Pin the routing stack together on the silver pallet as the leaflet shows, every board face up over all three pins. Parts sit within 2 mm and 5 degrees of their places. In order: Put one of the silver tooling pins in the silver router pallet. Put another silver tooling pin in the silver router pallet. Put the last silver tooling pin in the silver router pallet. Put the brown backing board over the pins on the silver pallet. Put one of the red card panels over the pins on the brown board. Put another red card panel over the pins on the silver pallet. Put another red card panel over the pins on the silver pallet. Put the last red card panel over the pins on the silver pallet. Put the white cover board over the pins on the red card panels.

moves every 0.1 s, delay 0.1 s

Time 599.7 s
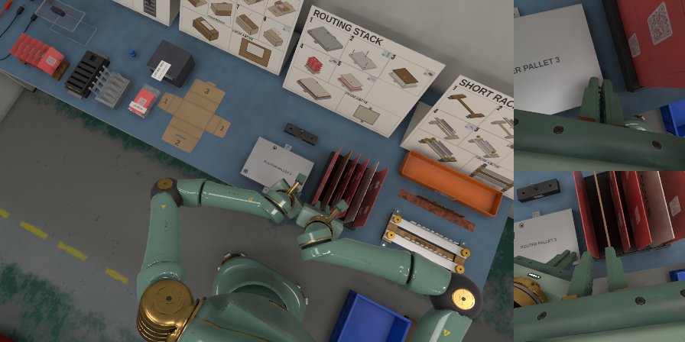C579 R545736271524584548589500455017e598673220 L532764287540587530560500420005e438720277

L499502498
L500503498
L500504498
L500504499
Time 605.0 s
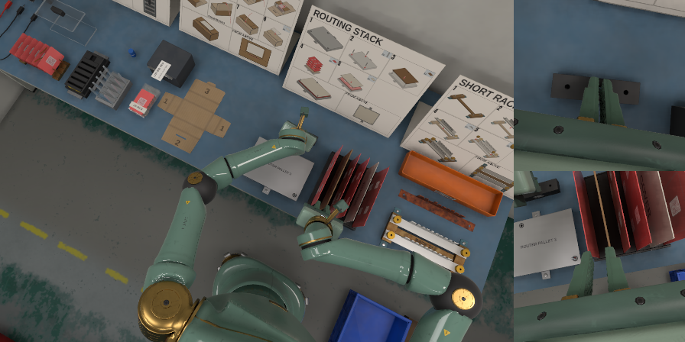C579 R545736271524584548589500455017e598673220 L538770341527585545585500448005e460715281

hold
L499497499
L499494499
L499489500
L499485499
L493482495
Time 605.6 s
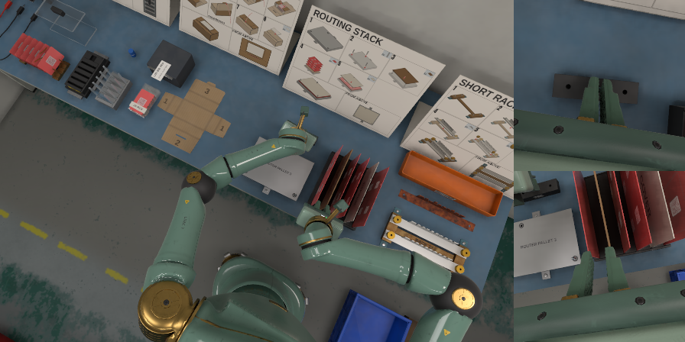C579 R545736271524584548589500455017e598673220 L538767341528585545585500448005e459713282

L485482491
L475486486
L467492480
L463498478
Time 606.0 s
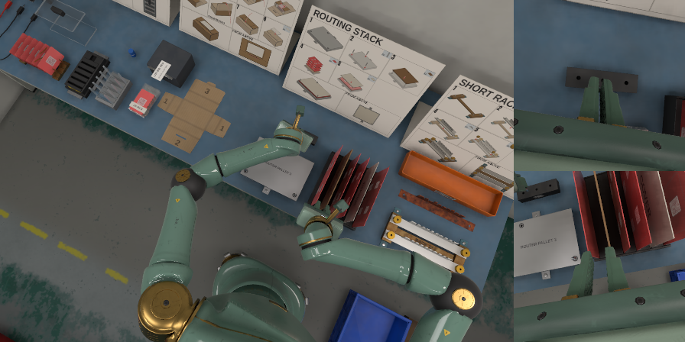C579 R545736271524584548589500455017e598673220 L530760337528585545585500448005e446712282

L464502479
L472507483
L480511488
L488511493
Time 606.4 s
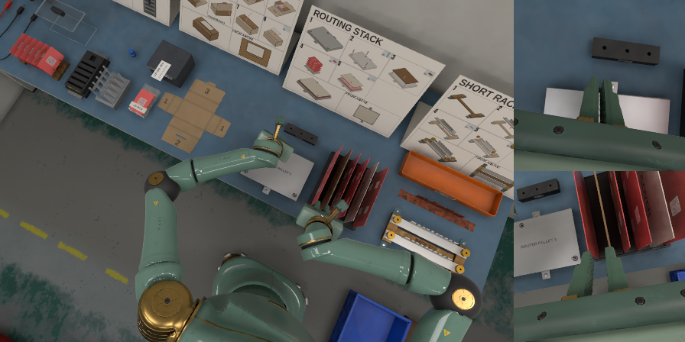C579 R545736271524584548589500455017e598673220 L517762329528585545585500448005e433713280

L492508495
hold
hold
hold
